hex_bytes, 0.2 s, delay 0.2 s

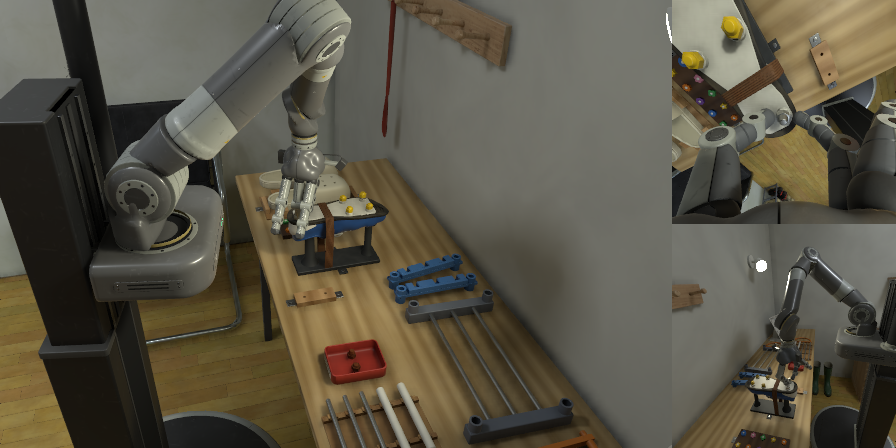R -63 745 1224, 0 100 0, -29 0 -96, 25, tips 0 -25 176, 30 122 159, 0 23 178, -30 123 158. Base. Camera 937, 1 54 84, 100 -2 0

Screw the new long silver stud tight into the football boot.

7FF7FE805800800800FFB80080E8018008008008007CE800800800800800800800
